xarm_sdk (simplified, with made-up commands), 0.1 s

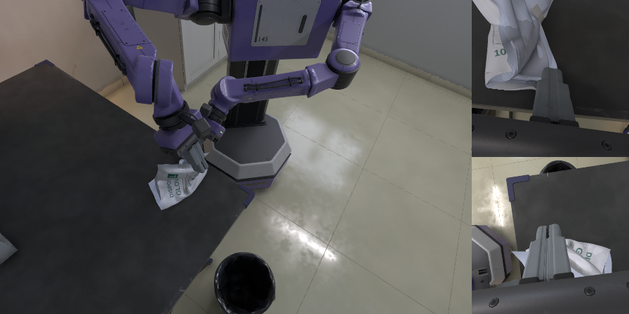R 567 -313 851, 29 32 -90, 74 -67 0, 1. L 458 -339 739, 57 -61 -55, -73 -68 0, 0. Camera 884 -335 1342, -55 18 -82, 19 98 9
right.set_servo_cartesian([566.6, -313.4, 850.8, 179.8, -25.6, 47.8])
right.set_gripper_position(14)
left.set_servo_cartesian([457.6, -339.2, 739.1, -179.6, -56.8, -47.6])
left.set_gripper_position(0)

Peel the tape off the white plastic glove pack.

right.set_servo_cartesian([597.2, -277.0, 827.3, 179.7, -23.9, 50.6])
right.set_gripper_position(29)
left.set_servo_cartesian([459.4, -339.4, 732.2, -179.6, -56.0, -47.3])
